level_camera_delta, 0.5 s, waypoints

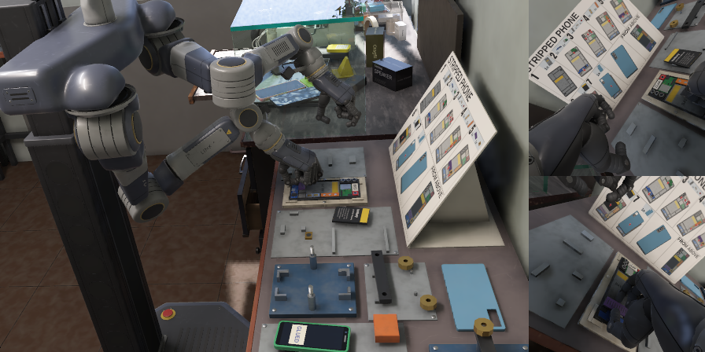R 12 751 1166, -1 100 1, 100 1 -10, 4, tips 17 33 107, 18 59 108, 6 44 68, -10 41 61, -22 40 55. L 117 663 1297, 0 100 0, -86 0 51, 27, tips 16 -17 106, 16 -76 108, 6 -43 74, -10 -40 66, -21 -39 60. Base. Camera 765, -6 52 85, 99 11 0

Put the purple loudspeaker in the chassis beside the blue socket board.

R500504500511503503497t500502498i500497499m500500500r500500500l501500500 L500500499500500500499t500500500i500500500m499500500r500500499l500500500 B500500500
